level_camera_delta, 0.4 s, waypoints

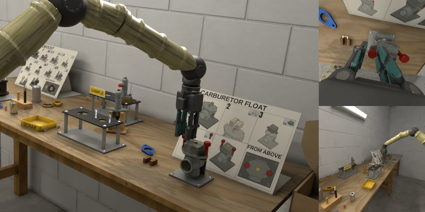R 134 437 1249, 0 100 0, 71 0 -71, 34. Base. Camera 595, 3 27 96, 100 -9 0

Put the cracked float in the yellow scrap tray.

R499486499500500500500 B500500500
